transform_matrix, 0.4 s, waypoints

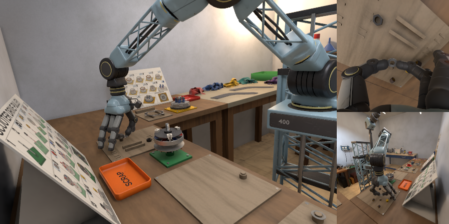R 578 -527 26, 0 0 -100, 95 31 0, 17, tips 0 -23 158, 30 108 169, 0 18 160, -30 102 173. Base. Camera 950 187 321, -64 -73 -26, -73 67 -9
matrix: -0.315 0.949 0.002 0.578 0.949 0.315 0.002 -0.527 0.001 0.002 -1.000 0.026; gripper: 0.017; thumb: 0.000 -0.023 0.158; index: 0.030 0.108 0.169; middle: 0.000 0.018 0.160; ring: -0.030 0.102 0.173
base: 0.000 0.000 0.000

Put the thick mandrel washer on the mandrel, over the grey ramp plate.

matrix: -0.316 0.949 -0.002 0.569 0.949 0.316 0.001 -0.457 0.002 -0.002 -1.000 0.103; gripper: 0.002; thumb: 0.000 -0.020 0.157; index: 0.030 0.100 0.174; middle: 0.000 0.013 0.158; ring: -0.030 0.101 0.173
